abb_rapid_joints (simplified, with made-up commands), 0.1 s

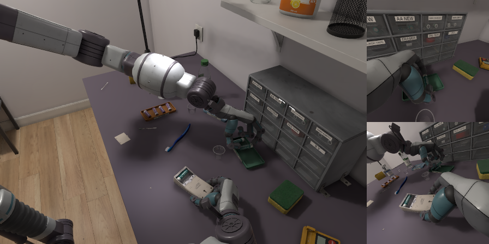R joints 27 29 -28 84 90 -58 -10, 592 -73 17, -39 68 -62, 87 50 0, 37, tips 23 18 153, 23 96 155, 9 56 78. L joints 59 33 -70 79 46 -30 59, 794 27 51, 2 -54 -84, -100 3 -4, 25, tips 25 -27 133, 25 -89 136, 9 -55 80. Torso joints 547. Camera 412 -498 703, 21 73 -65, 95 -31 -3
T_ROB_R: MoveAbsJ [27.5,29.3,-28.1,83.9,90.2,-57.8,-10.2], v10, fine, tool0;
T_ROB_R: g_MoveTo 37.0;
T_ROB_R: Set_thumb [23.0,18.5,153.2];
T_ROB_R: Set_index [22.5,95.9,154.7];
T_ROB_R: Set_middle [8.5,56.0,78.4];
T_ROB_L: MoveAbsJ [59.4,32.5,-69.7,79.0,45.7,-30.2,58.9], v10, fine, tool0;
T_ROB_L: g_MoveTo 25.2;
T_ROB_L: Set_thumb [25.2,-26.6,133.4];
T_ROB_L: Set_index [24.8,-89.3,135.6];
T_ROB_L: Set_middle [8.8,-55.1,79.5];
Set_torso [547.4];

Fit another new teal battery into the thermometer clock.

T_ROB_R: MoveAbsJ [27.5,29.3,-28.2,83.9,90.0,-57.8,-10.2], v40, fine, tool0;
T_ROB_R: g_MoveTo 21.8;
T_ROB_R: Set_thumb [23.8,52.6,145.3];
T_ROB_R: Set_index [26.6,61.5,145.9];
T_ROB_L: MoveAbsJ [53.0,33.6,-63.6,90.2,26.9,-40.1,72.8], v500, fine, tool0;
T_ROB_L: g_MoveTo 10.0;
T_ROB_L: Set_thumb [25.0,-32.5,131.5];
T_ROB_L: Set_index [25.7,-82.3,133.6];
T_ROB_L: Set_middle [8.8,-55.1,79.4];
